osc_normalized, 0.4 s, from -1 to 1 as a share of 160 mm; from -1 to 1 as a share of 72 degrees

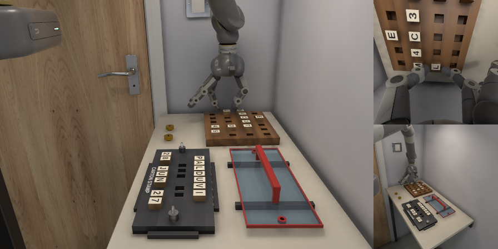R 625 315 63, 1 4 -100, -98 19 0, 28, tips 0 -27 176, 30 125 157, 0 24 178, -30 120 161. Camera 347 -590 354, 13 92 -36, 99 -16 -4

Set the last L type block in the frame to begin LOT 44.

[-0.002, 0.004, -0.084, 0.000, 0.000, 0.003, 0.64, 0.000, 0.016, -0.003, 0.000, 0.000, 0.000, 0.000, -0.014, 0.000, 0.000, 0.000, 0.000]
